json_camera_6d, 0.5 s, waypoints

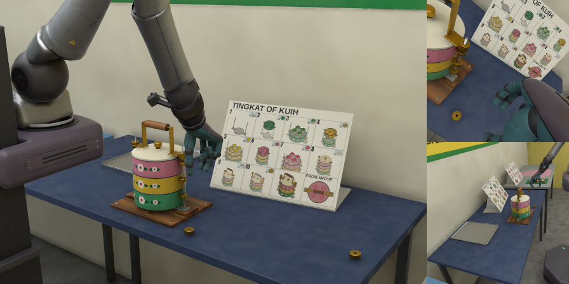R -40 65 1319, -9 97 23, 54 -15 83, 43, tips 15 18 124, 24 76 125, 6 76 125, -10 40 66, -21 39 60. Base. Camera 659, -1 -95 -30
{"arm": {"position": [-0.040, 0.065, 1.319], "rotation": [-0.836, -0.198, 0.511, 0.541, -0.151, 0.827], "gripper": 0.043, "thumb": [0.015, 0.018, 0.124], "index": [0.024, 0.076, 0.125], "middle": [0.006, 0.076, 0.125], "ring": [-0.010, 0.040, 0.066], "little": [-0.021, 0.039, 0.060]}, "base": [0.000, 0.000, 0.000]}

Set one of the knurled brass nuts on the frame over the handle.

{"arm": {"position": [-0.064, 0.206, 1.395], "rotation": [-0.844, -0.314, 0.434, 0.516, -0.261, 0.816], "gripper": 0.044, "thumb": [0.015, 0.018, 0.124], "index": [0.024, 0.077, 0.125], "middle": [0.006, 0.076, 0.125], "ring": [-0.010, 0.040, 0.065], "little": [-0.022, 0.039, 0.060]}, "base": [0.000, 0.000, 0.000]}
